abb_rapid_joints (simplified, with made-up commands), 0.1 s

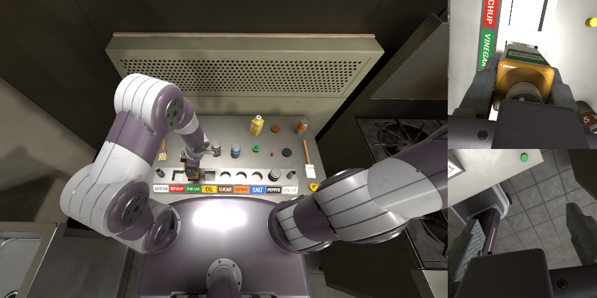R joints 69 7 27 120 0 26 -54, 164 -459 1073, 0 0 -100, -26 -97 0, 94. L joints -22 7 50 109 -37 24 147, 311 144 998, 0 26 -96, 100 -1 0, 53. Torso joints 830. Base. Head 0 60. Camera 8 -2 1689, 50 0 -87, 0 -100 0
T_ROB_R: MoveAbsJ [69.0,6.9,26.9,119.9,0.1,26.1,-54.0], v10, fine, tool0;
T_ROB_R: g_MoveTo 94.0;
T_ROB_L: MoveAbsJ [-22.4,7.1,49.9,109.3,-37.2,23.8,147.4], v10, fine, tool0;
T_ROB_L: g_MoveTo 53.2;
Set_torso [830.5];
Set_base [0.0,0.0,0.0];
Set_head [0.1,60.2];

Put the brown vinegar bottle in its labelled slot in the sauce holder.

T_ROB_L: MoveAbsJ [-22.7,8.9,51.2,107.4,-38.2,23.7,148.6], v80, fine, tool0;
T_ROB_L: g_MoveTo 48.3;
